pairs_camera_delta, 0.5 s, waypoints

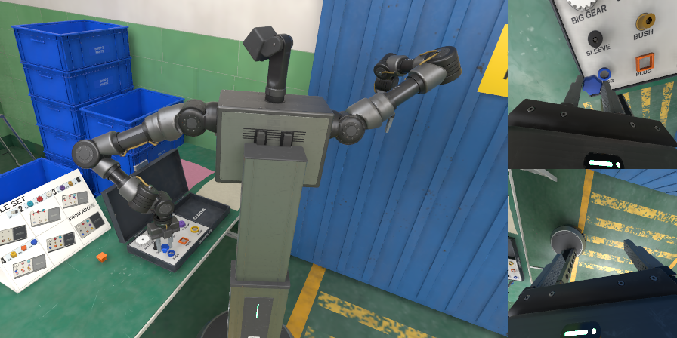R 532 -179 1497, -8 87 49, 100 6 6, 110. L -351 305 1327, -9 86 50, 82 -22 53, 34. Base. Camera 1845, 8 -86 -50

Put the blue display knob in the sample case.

R: position x=+0 y=+0 z=+0 | L: position x=+14 y=+5 z=+26 grip=-34 | base forward=+0 left=+0 turn_left=+0.0
